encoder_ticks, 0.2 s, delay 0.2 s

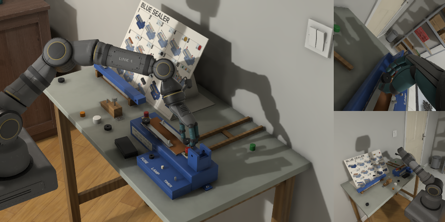R joints -12 51 -62 72 14 57 56, 517 -300 82, 1 0 -100, -2 -100 0, 34, tips 12 16 104, 17 63 106, 3 63 106. Torso joints 418. Base. Camera -237 -1373 1018, 45 71 -54, 84 -54 0
1910,2628,1340,2869,2203,2695,2690,34,12,16,104,17,63,106,3,63,106,418,0,0,2048

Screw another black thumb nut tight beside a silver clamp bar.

1899,2596,1332,2862,2190,2713,2665,34,13,16,104,18,63,105,3,64,106,418,0,0,2048
